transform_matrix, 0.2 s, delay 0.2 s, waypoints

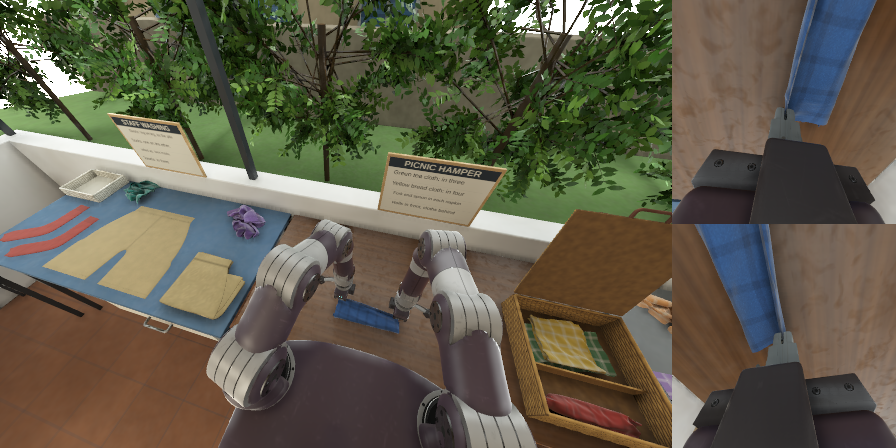R 401 -132 45, 0 -1 -100, 100 -5 0, 2. L 419 98 48, 1 0 -100, -100 4 -1, 2. Base. Head 15 48. Camera 20 20 967, 64 17 -75, 26 -97 0
right matrix: 0.051 0.999 0.005 0.401 0.999 -0.051 -0.008 -0.132 -0.007 0.005 -1.000 0.045; gripper: 0.002
left matrix: -0.043 -0.999 0.005 0.419 -0.999 0.043 -0.001 0.098 0.000 -0.005 -1.000 0.048; gripper: 0.002
base: 0.000 0.000 0.000
head: 0.262 0.839

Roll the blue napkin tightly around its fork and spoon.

right matrix: 0.042 0.999 0.012 0.409 0.999 -0.042 -0.007 -0.134 -0.006 0.012 -1.000 0.029; gripper: 0.000
left matrix: -0.041 -0.999 0.004 0.432 -0.999 0.041 -0.006 0.097 0.006 -0.005 -1.000 0.032; gripper: 0.000
base: 0.000 0.001 0.000
